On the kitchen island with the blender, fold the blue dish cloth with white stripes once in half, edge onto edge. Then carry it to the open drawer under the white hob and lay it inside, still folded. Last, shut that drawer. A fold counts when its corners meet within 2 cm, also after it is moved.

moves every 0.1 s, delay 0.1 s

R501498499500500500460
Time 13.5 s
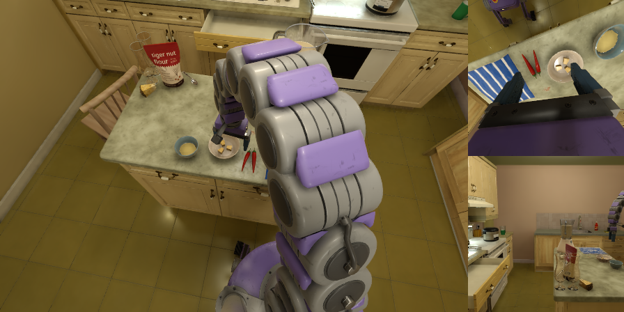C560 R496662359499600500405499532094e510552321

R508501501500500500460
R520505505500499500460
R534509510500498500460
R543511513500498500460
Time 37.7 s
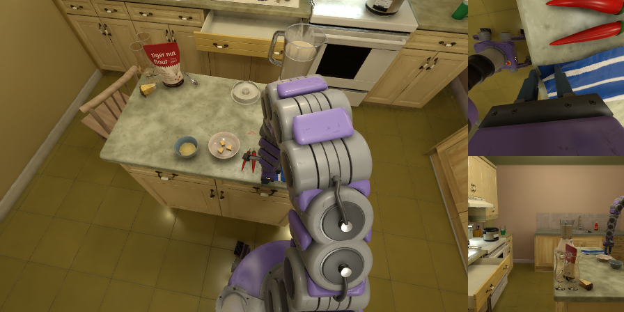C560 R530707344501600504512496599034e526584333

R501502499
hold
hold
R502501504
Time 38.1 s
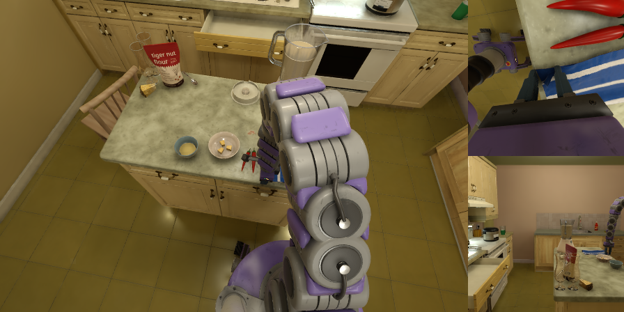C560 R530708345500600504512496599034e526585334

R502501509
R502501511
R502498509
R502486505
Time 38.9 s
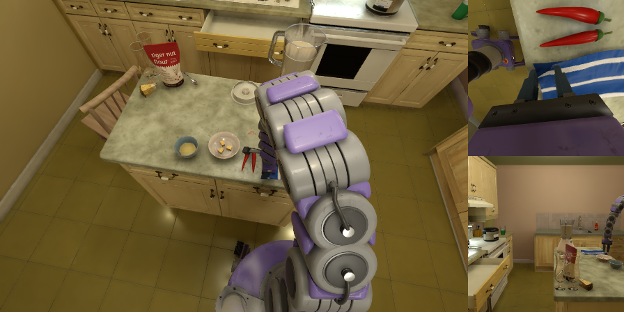C560 R532699349500600504495496600034e526577331

R507497498501462502500
R507499497501462501500
R507499498501461501500
R507499498501461501500
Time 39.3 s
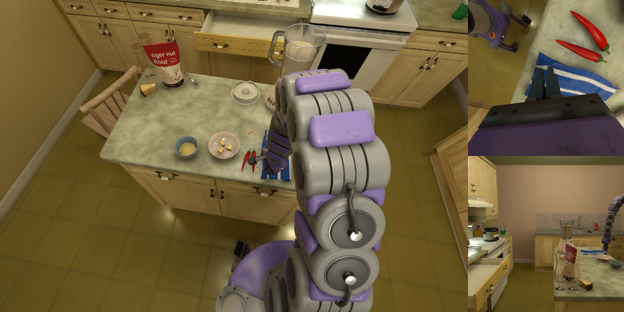C560 R534699349496600504441494581000e536576332

R508500497501462501500
R508500497501463501500
R507499498500465500500
R505499498500472500500
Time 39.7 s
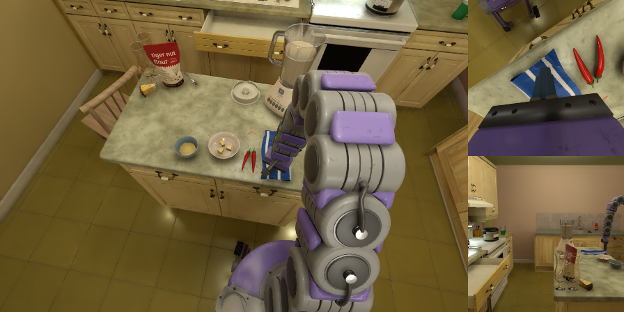C560 R538699348492600502407492536000e544577333

R504499498500480501500
R503499498500490501500
R501498499501497500500
hold
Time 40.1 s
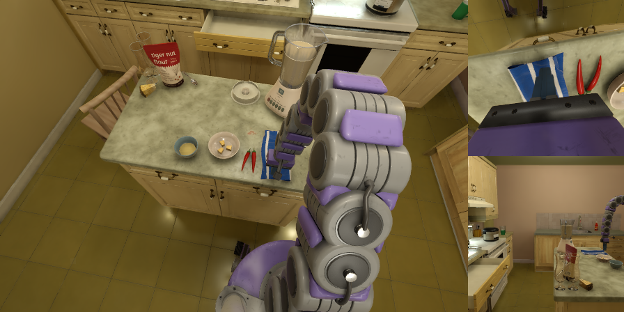C560 R539699348491600500401491512000e546577333

hold
R499507495
R497514492500501500500
R493516493
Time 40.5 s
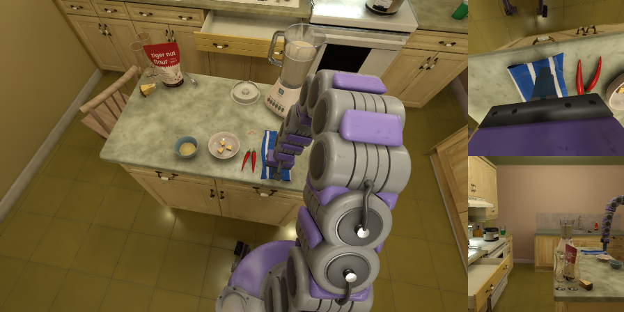C560 R538701347492600501401492512000e546580334

R491514496
R494511498
R497507499
R499503499
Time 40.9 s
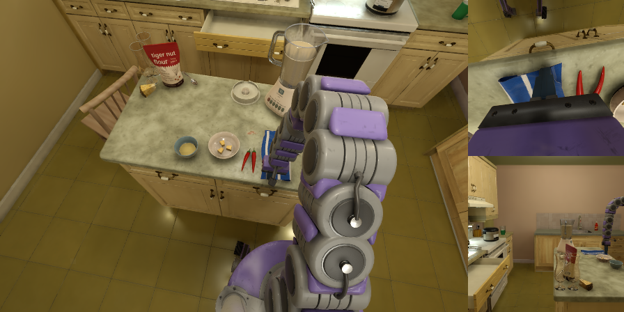C560 R535708346492600501401492512000e543585336

R499502499500500501521
R498502500
R496501500500500500500
R495502499
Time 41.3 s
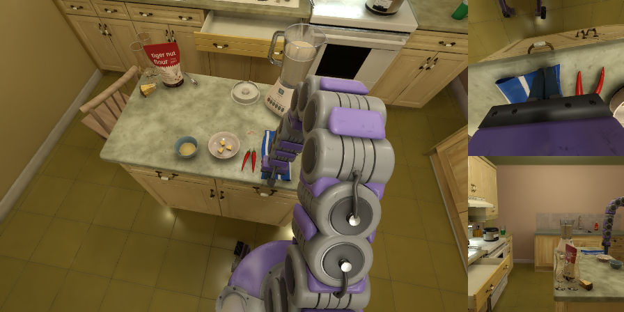C560 R534707347491600501401491513015e542585336

R495502499
hold
R498502499
hold
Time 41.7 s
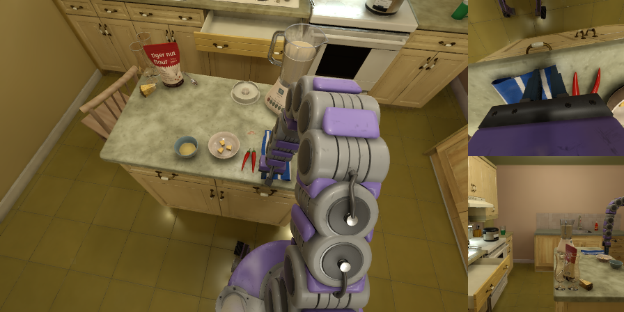C560 R533707347492600501401492512021e540585336

hold
R500502499500500496500
R501502499499500491490
R502502499499500493500
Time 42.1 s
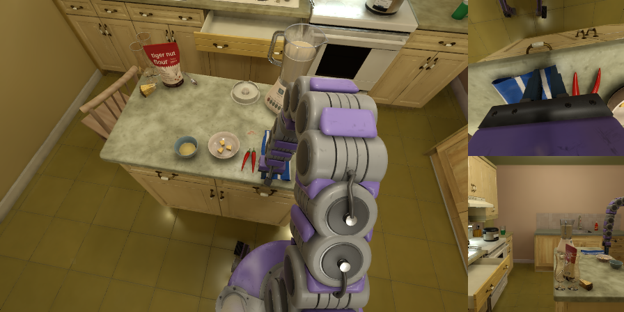C560 R532708347497600500401497512020e532585337

R504501499
hold
hold
hold
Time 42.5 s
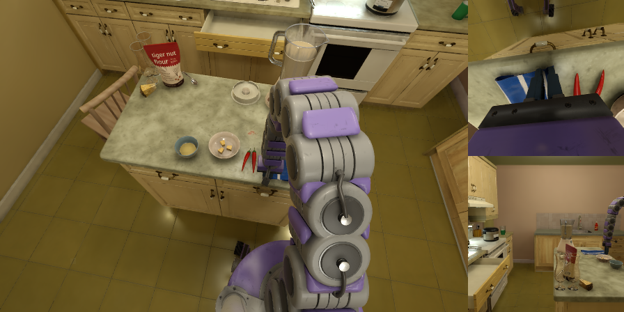C560 R533708347501600500401501512012e532585336

hold
R502487498
R502474499500503500524
R504473500500516500500
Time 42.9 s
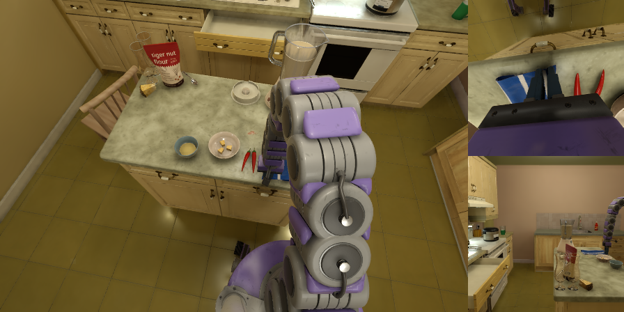C560 R534704346501600500401501513011e532580333

R505481499500530500500
R505488500500536500500
R505492501500538500500
R506495501501538500500
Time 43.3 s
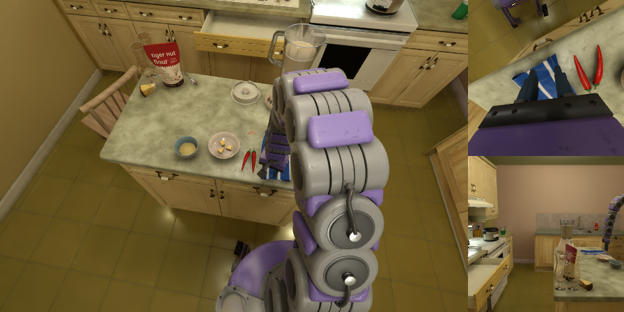C560 R535697347500600499416501554036e531575332

R506495502501538500500
R506495501500538499500
R506495500500538500500
R506495500501538500500
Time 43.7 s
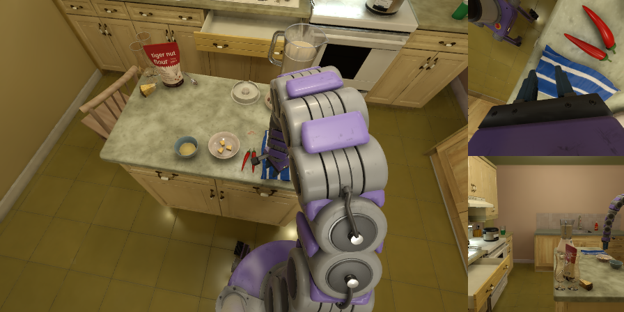C560 R538695348501600499460501591036e529574331

R506496501501535500500
R504497500500528500500
R503497499500520500500
R502498499500511500500
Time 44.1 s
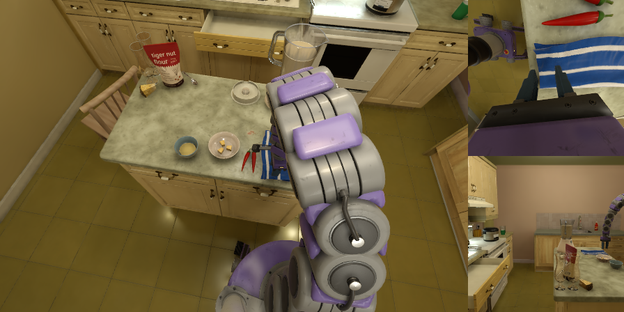C560 R539694349500600500506500600036e527574330

hold
R501499498
hold
hold
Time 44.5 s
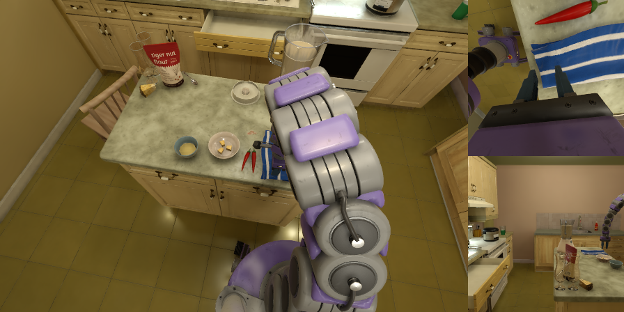C560 R540694349500600500512500599036e527574330

hold
R499510494502499500500
R498522490504499500500
R499525491504500500500
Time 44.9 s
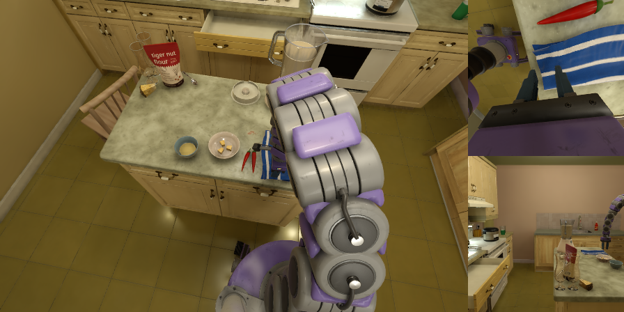C560 R539699347500600502511498599036e530578331

R500521493503500499500
R500518495
R499515497
R500508499
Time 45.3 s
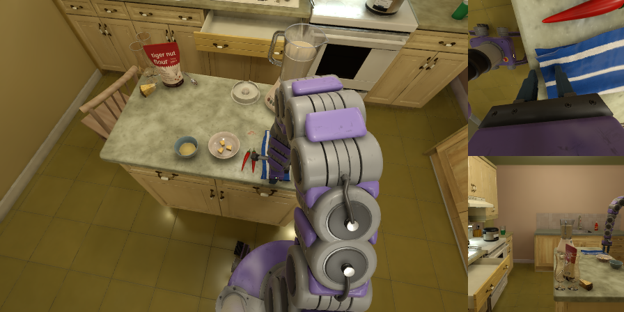C560 R539708345501600504512496599036e534585334

hold
hold
R501501503501500500464
R501500507
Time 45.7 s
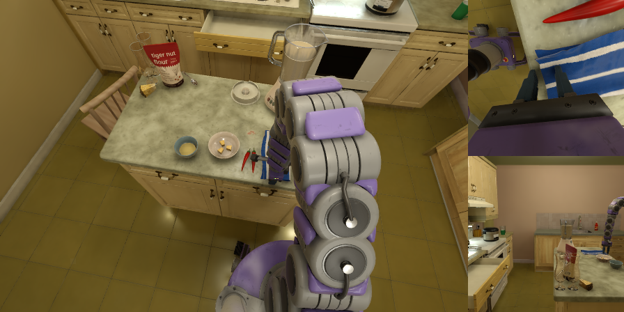C560 R539708345501600504511496599035e534585335

R502500510
R501500508
hold
hold
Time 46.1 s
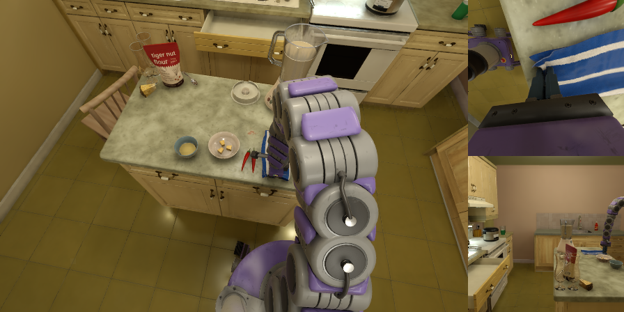C560 R539708349501600505511495599004e532585336

hold
R502488502499500501500
R503474505498500501500
R503461507
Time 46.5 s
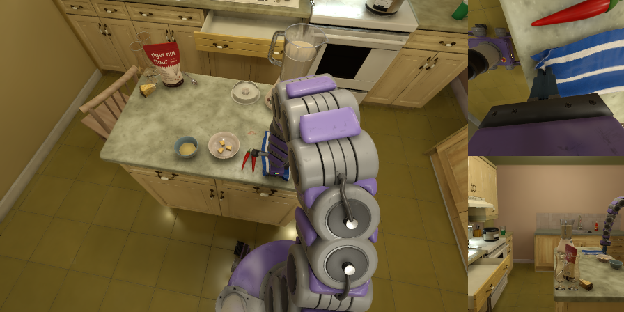C560 R540703350501600504511496599004e531581333

R502454508498501500500
R503452509498501500500
R503452509497500501500
R504452510
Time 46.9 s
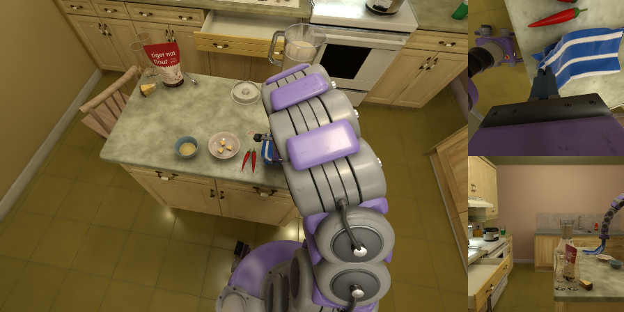C560 R540683354500600501512499599004e525568326

R504452513498501500500
R504454514
R504453516
R504454516
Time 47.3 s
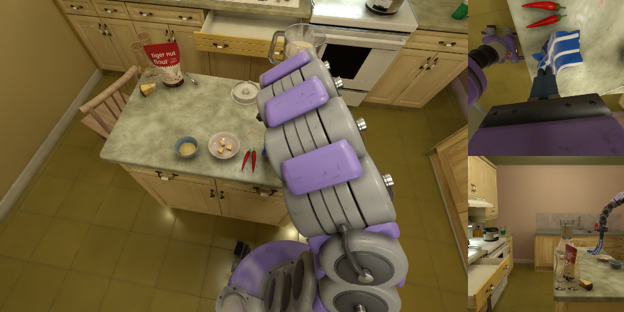C560 R541663361500600500512500599004e524557321

R504454517
R509455515
R514456513
R522458508
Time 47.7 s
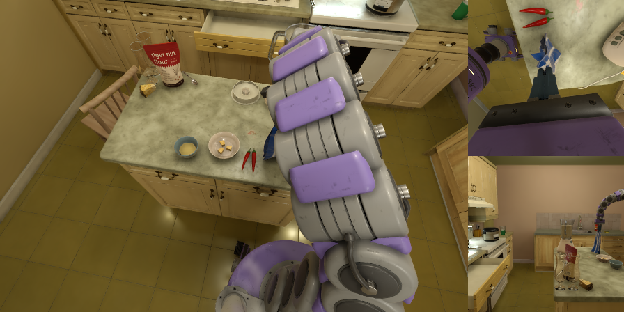C560 R544644368500600500512500599004e528549320

R527462502
R525469499
R519478498
R511489498
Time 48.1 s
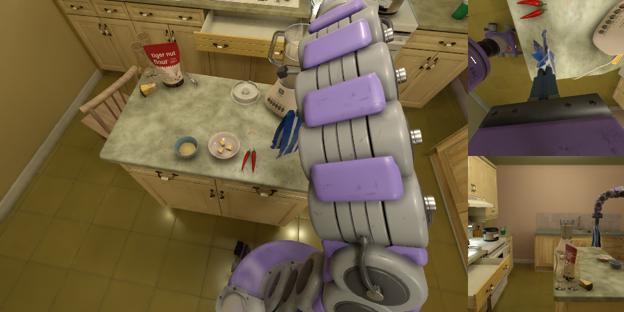C560 R554631370500600500512500599004e536543318

hold
hold
hold
hold
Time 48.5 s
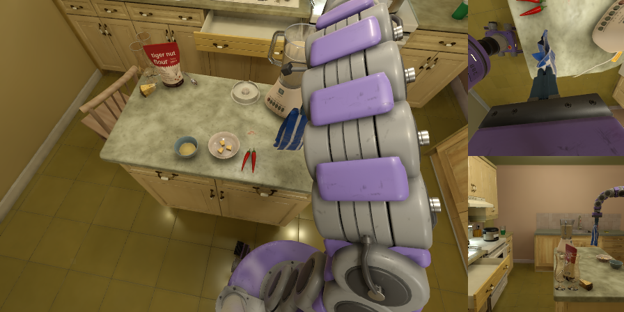C560 R555630369500600500512500599004e537542318

hold
hold
hold
hold
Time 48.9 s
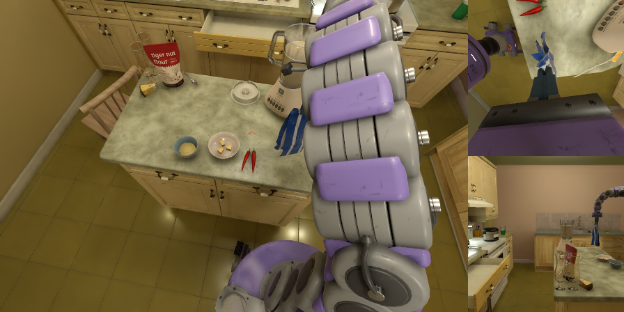C560 R555630369500600500512500599004e537542318

hold
hold
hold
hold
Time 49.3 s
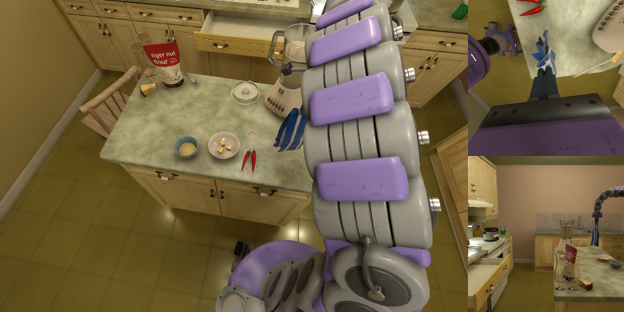C560 R555630369500600500512500599004e537542318

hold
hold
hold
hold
